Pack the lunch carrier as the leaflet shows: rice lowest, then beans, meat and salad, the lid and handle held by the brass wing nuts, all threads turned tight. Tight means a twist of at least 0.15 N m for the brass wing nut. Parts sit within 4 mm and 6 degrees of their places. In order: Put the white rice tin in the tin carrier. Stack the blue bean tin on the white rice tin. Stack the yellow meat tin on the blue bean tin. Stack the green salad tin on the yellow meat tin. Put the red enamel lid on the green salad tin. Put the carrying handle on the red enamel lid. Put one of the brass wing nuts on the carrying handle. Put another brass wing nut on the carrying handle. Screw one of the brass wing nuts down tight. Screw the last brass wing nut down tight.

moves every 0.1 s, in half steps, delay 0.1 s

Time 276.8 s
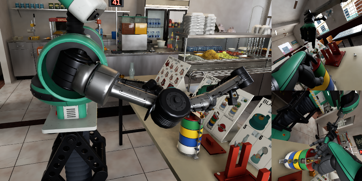C521 R576591450511590543405496531005t515532624i515561625m506543574r490540566l478539560e527558381 L558607464539584461422552535030t515484625i515422625m506457574r490459566l478461559e457585546

R502502502506464487500
hold
R502502500500496498500 Li501514498
hold
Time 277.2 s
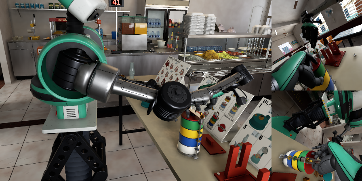C521 R576591450508587548401504510005t515532624i515561625m506543574r490540566l478539560e528555386 L558606464539583461422552535030t515484625i515422626m506457574r490459566l478461559e457585546

hold
R504502501497514505500
R502504502494528511500
R502508502493540516500e494514477
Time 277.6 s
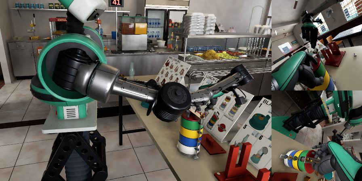C521 R576591450510588546401502516005t515532624i515561625m506543574r490540566l478539560e528555386 L558606464539583461422552535029t515484625i515422626m506457574r490459566l478461559e457585546

R502510502493544516500e493516473
R502518502496532511500
R502526502499514504500
R502530502
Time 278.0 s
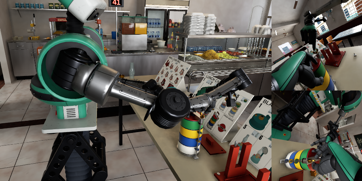C521 R576594450512591540408495539005t515532624i515561625m506543574r490540566l478539560e527558381 L558606464539584461422552535029t515484625i515422625m506457574r490459566l478461559e457585546

R502526502498506502500t500503500i500498500
R502516502496530513500t500505500i501495500
R504504501494556523500
R502500502495572529500t500501500i500499500
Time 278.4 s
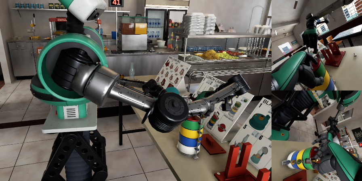C521 R576598450512592536415491552002t514534625i516560626m506543574r490540566l478539560e525561380 L558606464539583461422552535029t515484625i515422625m506457574r490459566l478461559e457585546

R502500502495576529500t502505498i501495498m500500499r500501499l501500499
R504502501499578529500t502509497i501491497m500500497r500500497l501500497e471528444
R505502503501580528500t503511497i501490497
R505500503500582531500t504509497m500500497r500500497l501500497
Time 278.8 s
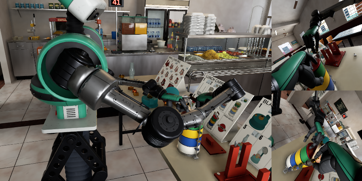C521 R576598450510595528457479588000t513536624i516559626m506543572r490540564l479539558e520567371 L558606464539584461422552535030t515484625i515422625m506457574r490459566l478461559e457585546

R505500503495578529500t503507498i501492497m500500497r500500497l501500497
R505502503498550521500t503506498i501494498m500500497r500500497
R504502501500520508500t502503499i501497499m500500497r500500497l500500498
R504502501i500498499r499501498l500501499 Li501514498
